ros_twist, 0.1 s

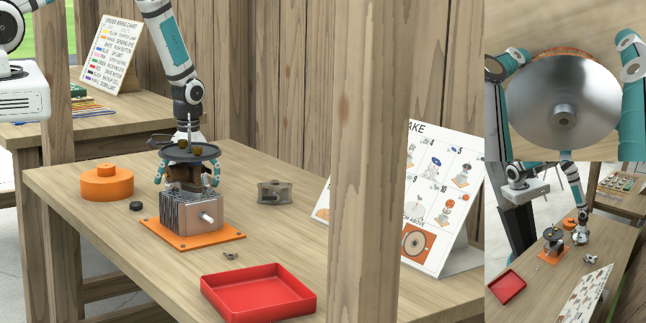R 536 203 774, 0 0 -100, 85 52 0, 123, tips 0 -73 147, 90 -29 145, 41 54 147, -39 55 147, -89 -29 146. Base. Camera 31 -1671 1395, 32 91 -28, 94 -33 0

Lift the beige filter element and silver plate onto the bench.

twist: {linear: {x: -0.005, y: 0.003, z: 0.005}, angular: {x: 0.00, y: 0.00, z: -0.04}}
gripper: {position: 0.124}
thumb: {thumb_x: 0.000, thumb_y: -0.015, thumb_z: 0.004}
index: {index_x: 0.000, index_y: 0.000, index_z: 0.000}
middle: {middle_x: 0.000, middle_y: 0.000, middle_z: 0.000}
ring: {ring_x: 0.000, ring_y: 0.000, ring_z: 0.000}
little: {little_x: 0.000, little_y: 0.000, little_z: 0.000}
cmd_vel: {linear: {x: 0.000, y: 0.000}, angular: {z: 0.00}}
